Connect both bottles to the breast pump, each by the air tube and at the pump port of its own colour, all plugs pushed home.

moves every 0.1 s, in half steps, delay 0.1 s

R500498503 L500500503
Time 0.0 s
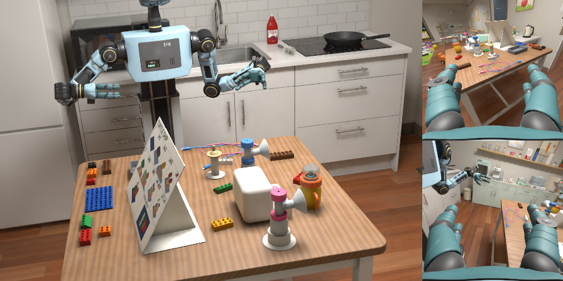C524 R391667756597512520522480405112t519434631i519566631m481566631r481434631e320686815 L535684804467514407407509535112t519566631i519434631m481434631r481566631e491709884

B502503502
B508511506
B515522511
B522533517
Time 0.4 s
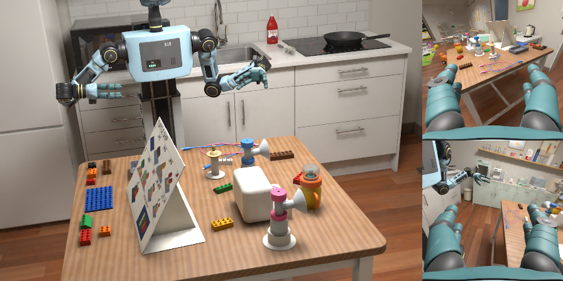C524 R394667755597511521523479405112t519434631i519566631m481566631r481434631e323686813 L538683805468515406406509533112t519566631i519434631m481434631r481566631e493709884

B528541521
B532547524
L501500499 B534551526
B534551526
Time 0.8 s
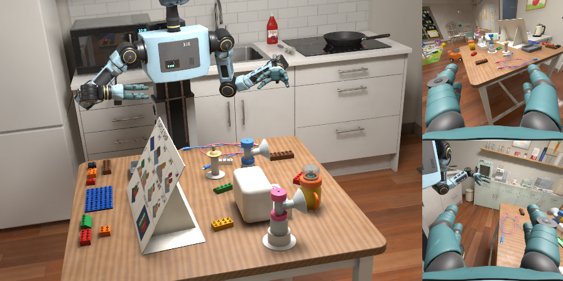C524 R425667745595512528530480407112t519434631i519566631m481566631r481434631e346686801 L565684805474515404404509527112t519566631i519434631m481434631r481566631e511709882

B532548525
B529543523
B525537519
B519528514
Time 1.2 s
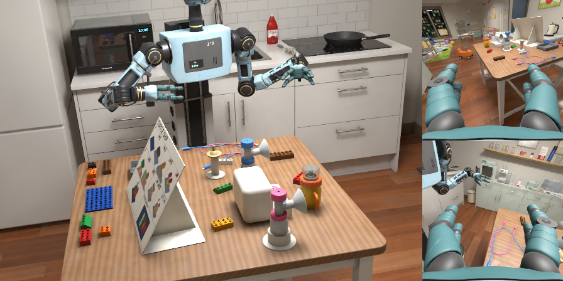C524 R458667738593512535536480409112t519434631i519566631m481566631r481434631e376686787 L593684809481515403402508520112t519566631i519434631m481434631r481566631e534709881

R493500502 B512517509
hold
hold
hold
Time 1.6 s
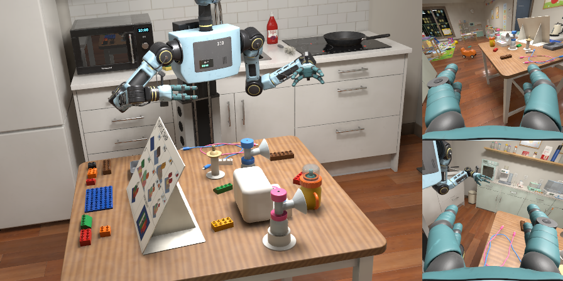C524 R468667737592512537539480410112t519434631i519566631m481566631r481434631e388686783 L601684810484514402402508518112t519566631i519434631m481434631r481566631e543709881

hold
hold
hold
hold
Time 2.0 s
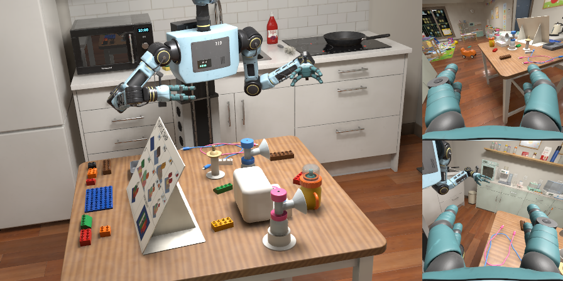C524 R467667737592512537538480410112t519434631i519566631m481566631r481434631e387686783 L601684810484515402402509518112t519566631i519434631m481434631r481566631e543709881

hold
Rt500501500i500499500m500499500r500501500 L496498502t500499500i500501500m500501500r500499500
R502502504494498500500t500512500i500488500m500488500r500512500 L491502495504504498500t500488500i500512500m500512500r500488500
R509508505489496501500 L485506487508510497500
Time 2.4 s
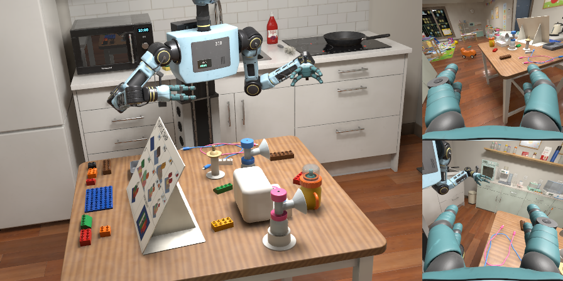C524 R467667737592512537538480410112t519435631i519565631m481565631r481435631e387686783 L600684810484515402402509518112t519565631i519435631m481435631r481565631e543709881

R516516509478490504500t500511500i500489500m500489500r500511500 L470510471515518495500t500489500i500511500m500511500r500489500
R521524513469486505500t500510499i500490499m500490499r500510499 L457514459522524493500t500489500i500511500m500511500r500489500
R522528514461484505500t500511500i500490500m500490500r500511500 L446516449528530493500t500489500i500511500m500511500r500489500
R524530516458482505500t500511500i500489500m500489500r500511500 L439518445531532490500t500489500i500511500m500511500r500489500
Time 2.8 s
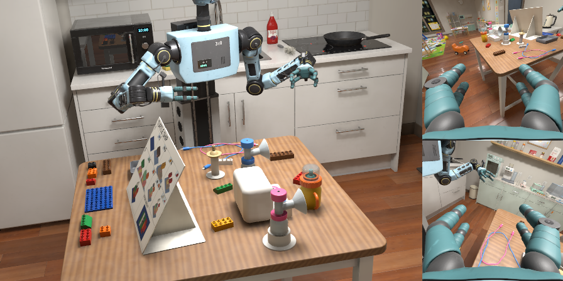C524 R469670738590518540544469416084t519450631i519551631m481551631r481449631e388686781 L595686804474524407405509529085t519550631i519449631m481449631r481551631e546708882

R524530516456480507500t500512500i500489500m500489500r500511500 L436518443530534487500t500489500i500511500m500511500r500489500
R522530514456480507500t500512500i500489500m500489500r500511500 L436520443530534487500t500489500i500511500m500511500r500489500
R521532513458478505500t500512500i500489500m500489500r500511500 L437520441530536484500t500489500i500511500m500511500r500489500e575486476
R518532513458478505500t500505500i500489500m500489500r500511500 L437518441529536483500t500488500i500511500m500511500r500489500e579484466
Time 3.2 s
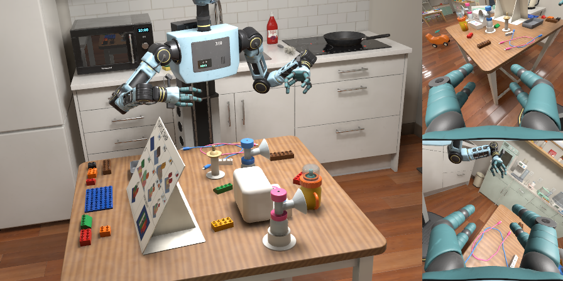C524 R473676741584531544554451431057t519465631i519539631m481539631r481462631e390686778 L584690794459542419413508548058t519536631i519461632m481461632r481539632e556706882

R516532512458476505500t500505500i500495500m500495500r500505500 L434518441527536481500t500495500i500511500m500511500r500489500e578482457
R515532513458476505500t500503500i500495500m500495500r500505500 L434518441526534480500t500495500i500505500m500505500r500495500e578478449
R513532512459474504500t500505499i500495499m500495499r500505499 L434520441526534477500i500502499m500502499e576476439
R511530512459474504500t500512497i500482496m500482496r500518496 L434520441526534477500t500492498i500508498m500508498r500492498e571474427
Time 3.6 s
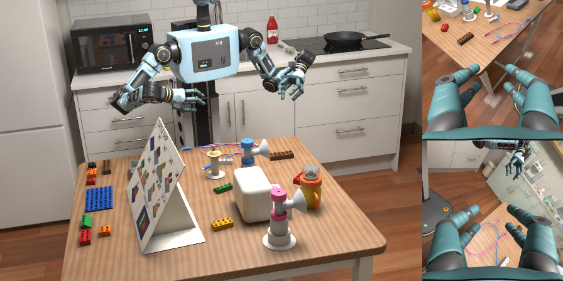C524 R476682742577544546563438453044t519471631i519531632m481531632r481469632e392686775 L573693784450559437426508566040t519528632i519471632m481471632r481529632e569704876

R508530509459472504500t500504499i500494499m500494499r500506499 L434520441524534476500t500499500i500503500m500503500r500497500e562472416
R507530507459472504500t500497500i500502500m500502500r500498500 L434518441523534475500r500498500e563464412
R505530507461472505500t500494502 L434518441521534473500e559456408
R505528507462470504500r500494501 L436518443520534472500i500499500m500499500e544458400
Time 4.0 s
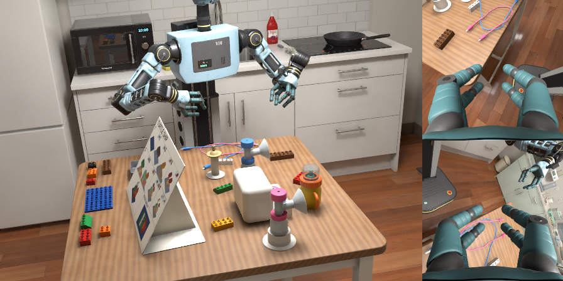C524 R477687744569556546570431479033t519475630i519524630m481524630r481476630e394685773 L562697774448574457441506581034t519525631i519475631m481475631r481525631e581699863

R503528505462470504500 L434518441517534472500e532454395
R502526504463468505500 L433520440515536471500e518456390
R499528504465468503500 L433520440514536469500e509450388
R497526503465468503500 L433520440511536470500e502444387
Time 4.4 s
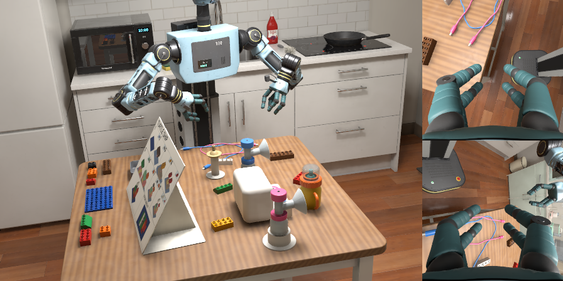C524 R478692744560567544572431507039t519472631i519528631m481528631r481472631e395685771 L552701764454586476460504592036t519526631i519474631m481474631r481526631e587692846

R496526502466468505500 L433518440510534468500e491442390
R494524500466468505500 L433518440510534468500e480440391
R496524499468466506500e498480485 L433518440508534467500e464440393
R494524497468466506500e492472482 L432518441505534467500e450444397
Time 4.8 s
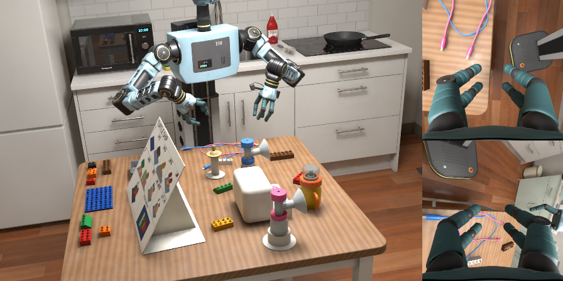C524 R477697744550577540570437534039t519472631i519528631m481528631r481472631e396684769 L541705754467594491480503598036t519526631i519474631m481474631r481526631e587683827

R491522498468464506500e492474482 L432518441502534467500e442440403
R490522496468464506500 L432520441502534467500e433442407
R490520496469464507500 L433518443500534467500
R491520495471464509500 L436518445500534467500
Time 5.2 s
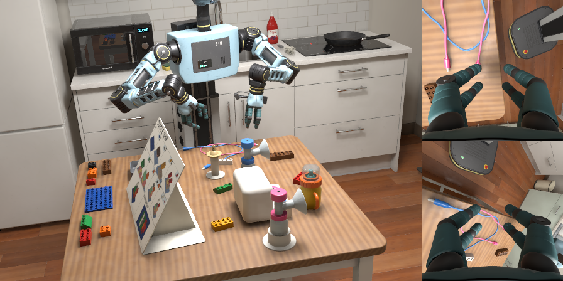C524 R475702743540585534562448559039t519472631i519528631m481528631r481472631e395680766 L530709744484599499500501600036t519526631i519474631m481474631r481526631e578673811

R490520493471462509500 L448514456499528475500
R488518492471462509500e498480487 L461508468498520482500
R487516494472460507500e494472486 L476504484498512490500
R485516492474460509500e494472486 L490500493
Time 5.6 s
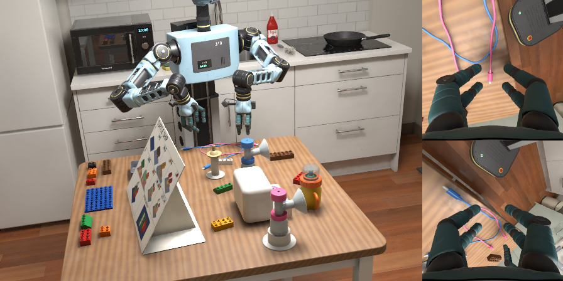C524 R473705741529592527549462579039t519472631i519528631m481528631r481472631e395679765 L522711736499600501515499599036t519526631i519474631m481474631r481526631e566667800

R485516492475460510500
R484514488475460513500
R484512488475460513500
R482512487475460513500
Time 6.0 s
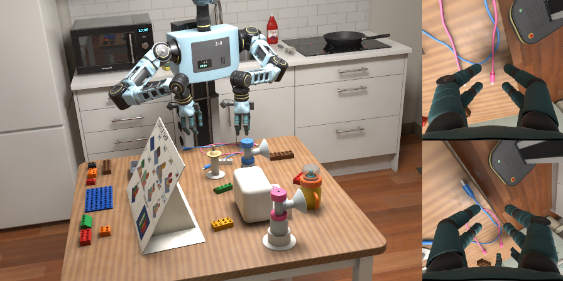C524 R470708739518597519530477593039t519472631i519528631m481528631r481472631e395675763 L522712736500600500517500599036t519526631i519474631m481474631r481526631e564666799

R482510487478460513500
R482508487480460514500
R482506487480460514500
R482506487481462515500
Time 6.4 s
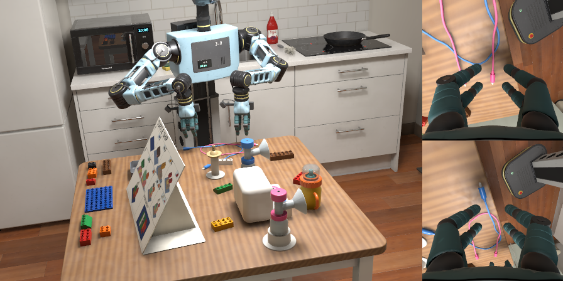C524 R467710736508599509508490599039t519472631i519528631m481528631r481472631e395673762 L521712736500600500517500599036t519526631i519474631m481474631r481526631e564666799

R485506489484470512500
R490504493489478509500
R494502497493488505500
hold
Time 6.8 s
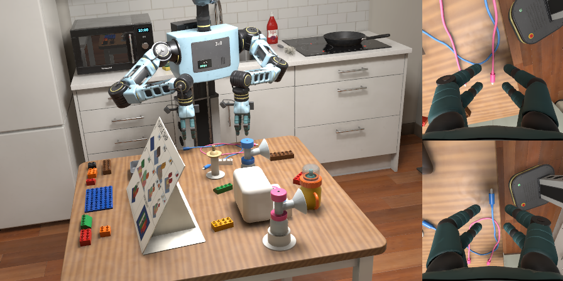C524 R464711733500600501492499600039t519472631i519528631m481528631r481472631e395672761 L522712736500600500517500599036t519526631i519474631m481474631r481526631e564666799

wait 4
R502498504 L502498504
R503496505 L500498506
hold
L502498504
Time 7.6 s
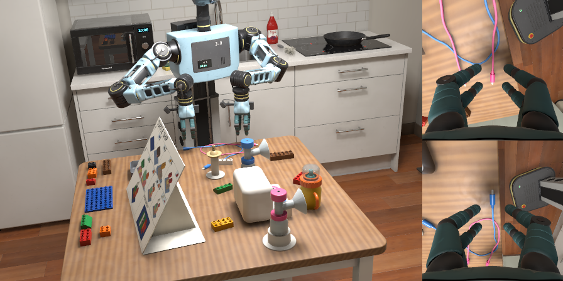C524 R464711733500600500490500600039t519472631i519528631m481528631r481472631e395672761 L522711736500600500517500599036t519526631i519474631m481474631r481526631e564666799

hold
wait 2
R500514503t500505499i500496500m500496500r500505500 L502512504500500503500t500498500i500502500m500502500r500497500
R500530503 L503528503500500508500t500494498i500507498m500507498r500492498
R500548503t500504500i500496500 L504550501502500513500t500498500i500502500m500502500r500498500
